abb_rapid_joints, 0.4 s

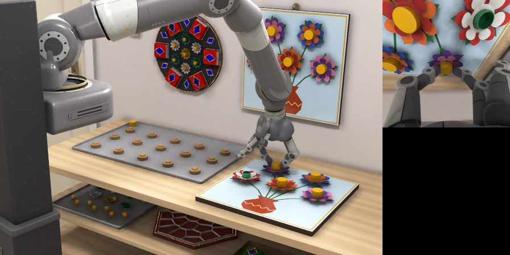R joints 43 68 30 85 -43 26 -108, 702 -197 858, 30 11 -95, -20 98 5, 27, tips 0 -26 176, 30 115 165, 0 24 178, -30 111 167. Torso joints 903. Base. Camera -680 -1134 1527, 69 65 -32, 69 -72 1
MoveAbsJ [42.9,67.6,30.2,85.4,-42.9,25.7,-107.8], vmax, fine, tool0;
g_MoveTo 27.0;
Set_thumb [0.0,-25.8,175.8];
Set_index [30.3,114.9,165.3];
Set_middle [0.0,24.5,177.9];
Set_ring [-30.3,111.3,167.3];
Set_torso [903.1];
Set_base [0.0,0.0,0.0];

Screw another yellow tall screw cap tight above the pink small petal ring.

MoveAbsJ [35.1,69.3,26.0,74.7,-41.9,43.9,-105.9], vmax, fine, tool0;
g_MoveTo 12.2;
Set_thumb [0.0,-22.6,175.0];
Set_index [30.3,117.4,163.9];
Set_middle [0.0,19.4,176.3];
Set_ring [-30.3,111.0,167.5];
